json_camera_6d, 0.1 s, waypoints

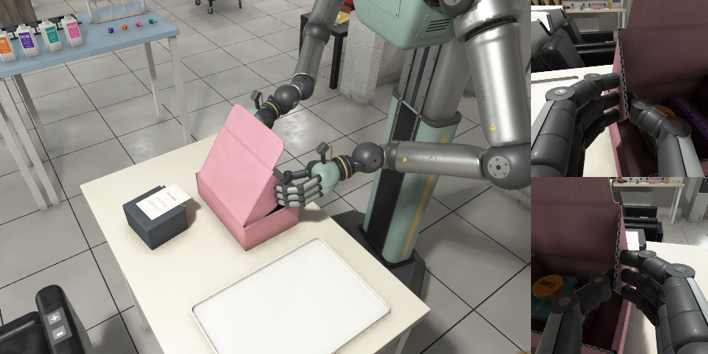R -92 -93 1116, -67 61 -43, -74 -48 46, 0, tips 0 -8 145, 23 8 144, 0 8 146, -23 6 146. L 35 35 968, -92 35 -16, -34 -56 75, 0, tips 0 9 145, 23 -7 144, 0 -6 146, -23 -4 146. Base. Camera 805, 0 -75 -66
{"right": {"position": [-0.092, -0.093, 1.116], "rotation": [-0.071, -0.630, -0.774, -0.743, -0.484, 0.462], "gripper": 0.000, "thumb": [0.000, -0.008, 0.145], "index": [0.023, 0.008, 0.144], "middle": [0.000, 0.008, 0.146], "ring": [-0.023, 0.006, 0.146]}, "left": {"position": [0.035, 0.035, 0.968], "rotation": [-0.176, -0.751, -0.636, -0.345, -0.559, 0.754], "gripper": 0.000, "thumb": [0.000, 0.009, 0.145], "index": [0.023, -0.007, 0.144], "middle": [0.000, -0.006, 0.146], "ring": [-0.023, -0.004, 0.146]}, "base": [0.000, 0.000, 0.000]}

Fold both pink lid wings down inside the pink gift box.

{"right": {"position": [-0.083, -0.079, 1.130], "rotation": [-0.033, -0.633, -0.773, -0.755, -0.492, 0.435], "gripper": 0.000, "thumb": [0.000, 0.015, 0.131], "index": [0.023, -0.005, 0.141], "middle": [0.000, -0.005, 0.140], "ring": [-0.023, -0.005, 0.140]}, "left": {"position": [0.040, 0.046, 0.990], "rotation": [-0.165, -0.777, -0.608, -0.317, -0.542, 0.779], "gripper": 0.000, "thumb": [0.000, -0.014, 0.131], "index": [0.023, 0.004, 0.141], "middle": [0.000, 0.006, 0.140], "ring": [-0.023, 0.006, 0.140]}, "base": [0.000, 0.000, 0.000]}
